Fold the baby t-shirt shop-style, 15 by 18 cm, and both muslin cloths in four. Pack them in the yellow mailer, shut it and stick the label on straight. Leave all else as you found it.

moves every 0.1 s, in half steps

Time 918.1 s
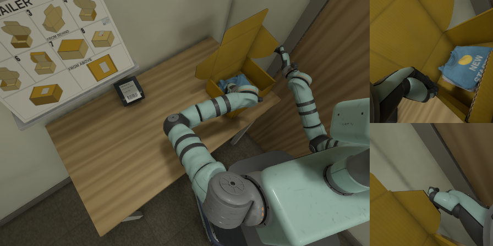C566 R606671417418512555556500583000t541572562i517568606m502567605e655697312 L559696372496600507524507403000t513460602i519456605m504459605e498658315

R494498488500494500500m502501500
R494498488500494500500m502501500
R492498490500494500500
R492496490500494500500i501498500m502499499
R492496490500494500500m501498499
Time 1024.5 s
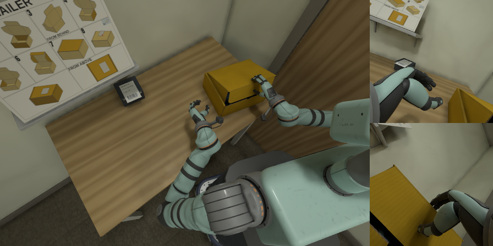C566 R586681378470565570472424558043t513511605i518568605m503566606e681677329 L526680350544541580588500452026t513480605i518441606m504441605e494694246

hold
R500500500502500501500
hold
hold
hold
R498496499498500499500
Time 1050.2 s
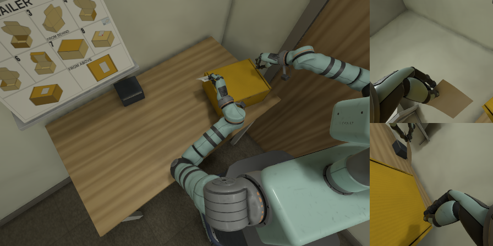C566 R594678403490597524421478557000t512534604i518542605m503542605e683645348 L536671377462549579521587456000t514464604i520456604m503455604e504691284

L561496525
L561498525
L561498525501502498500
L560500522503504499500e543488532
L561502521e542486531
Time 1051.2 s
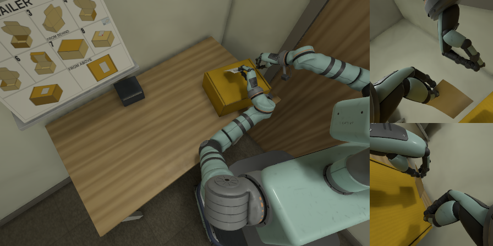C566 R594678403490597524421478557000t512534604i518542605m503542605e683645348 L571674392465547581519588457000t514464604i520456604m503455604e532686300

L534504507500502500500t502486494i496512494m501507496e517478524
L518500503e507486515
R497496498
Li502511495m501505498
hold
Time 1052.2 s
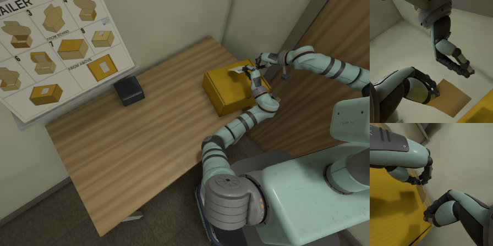C566 R594678403490597524421478557000t512534604i518542605m503542605e683645348 L576675393466547581518588457000t515465603i520457604m504456604e534682303

L499498494
L502500494501500503500
L503502492e495494507
L504504491499502502500e493494507
L503504492498502503500e495496504
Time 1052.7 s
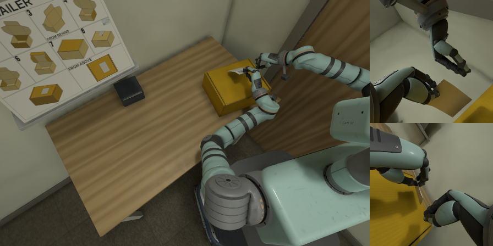C566 R594678403490597524421478557000t512534604i518542605m503542605e683645348 L577676392466547581516588456000t515465603i520457604m503456604e533682304

L503506492499502504500e497496505
L502506494499502504500e497496505
L500508493e497496505
L499508494499500502500e497496505
L499508497e499496504
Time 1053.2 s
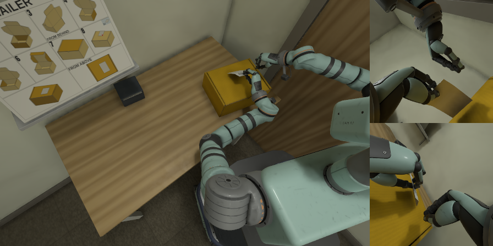C566 R594678403490597524421478557000t512534604i518542605m503542605e683645348 L577679391465546581513588455000t515465603i520457604m503456604e532681305

L499508497e501498503
L499506494e501498503
L499506494e499498504
L500506493e499496504
L500506493e501498503
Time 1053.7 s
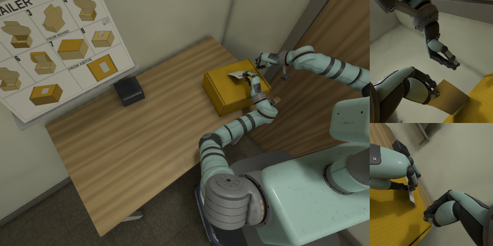C566 R594678403490597524421478557000t512534604i518542605m503542605e683645348 L578682390465546581513588455000t515465603i520457604m503456604e531681305

L500506493e502498501
L501506491t498485494i496512494e502498501
L501506491
L501506491
L501504491
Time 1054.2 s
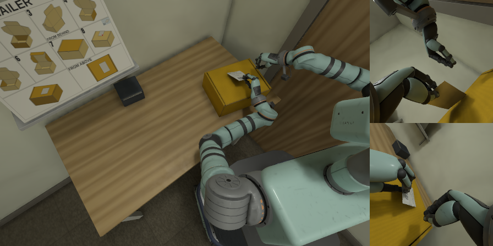C566 R594678403490597524421478557000t512534604i518542605m503542605e683645348 L578684389465547581513588455000t513465604i520458604m503456604e531681305

L501504491
L501506491
L500508493498500499500t501484493e502498504
L500508493e503496507
L500506493498498496500e505496503
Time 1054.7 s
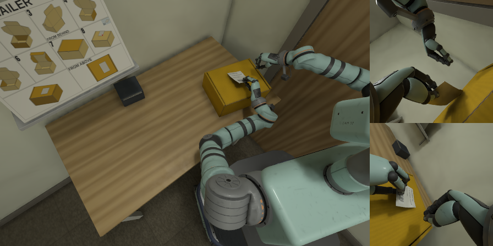C566 R594678403490597524421478557000t512534604i518542605m503542605e683645348 L579687387465548581514588454000t513465604i520458603m503456604e532682304

L501506496e506498502
L501506496498498496500e506498502
L500508493e504498501
L500508493497498498500e503498502
L499508494497498498500e505498503
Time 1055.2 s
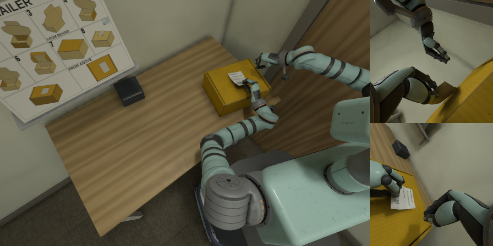C566 R594678403490597524421478557000t512534604i518542605m503542605e683645348 L579690386465551579517586452000t513465604i520458603m503456604e533681305

L499506497e503500502
L499506497499498497500e504498501
L499506494498498496500e503496502
L499504494e502494504
L498502496498500499500e502496504
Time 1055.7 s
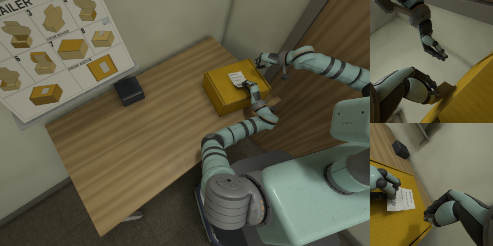C566 R594678403490597524421478557000t512534604i518542605m503542605e683645348 L580692386465552578520585452000t513465604i520458603m503456604e533681305

L498500499
hold
hold
hold
L499496497500498500500
hold
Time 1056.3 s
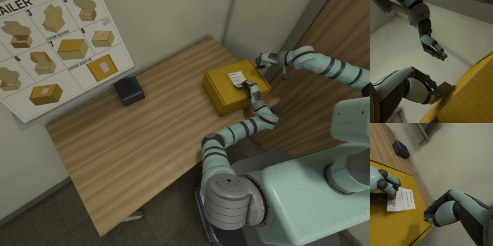C566 R594678403490597524421478557000t512534604i518542605m503542605e683645348 L580693386465553577520585451000t513465604i520458603m503456604e534681305

L500498500500496500500t501483493i496510495m501505498e507492507
L500498500500494500500e512490511
L502496501500492500500e516490509
L501496503501492498500t504483492i502506497m500504498e519490508
L501496503500494500500e517490507
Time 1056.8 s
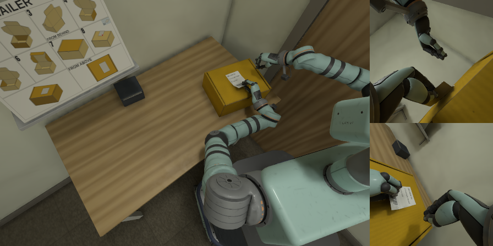C566 R594678403490597524421478557000t512534604i518542605m503542605e683645348 L580693387460553575523585453000t511465604i514457604m504456604e537679307

L502496501500496500500e514490505
L500496500500496500500t503485493i501510496e511492505
hold
hold
hold
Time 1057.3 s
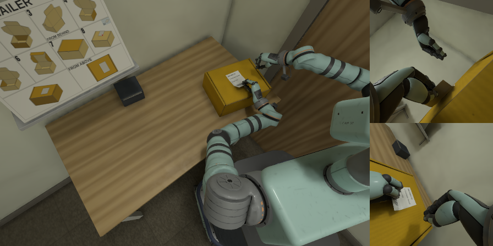C566 R594678403490597524421478557000t512534604i518542605m503542605e683645348 L580693387458553574524585453000t513464603i517456604m504455604e539677308

Lt503486494i499511495
hold
hold
Ri500498499
L498496496i502509496
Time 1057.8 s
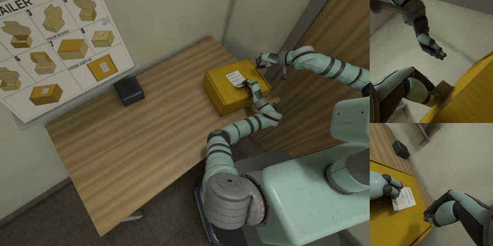C566 R594678403490597524421478557000t512534604i518542605m503542605e683645348 L580693387458553574524585453000t512464603i515456604m504455604e539677308

L498496496500502500500e494492508
Le492488511
Ri499497499 L497496498500504500500i499511495
L499496497e492492509
L499496497501502498500e496490509
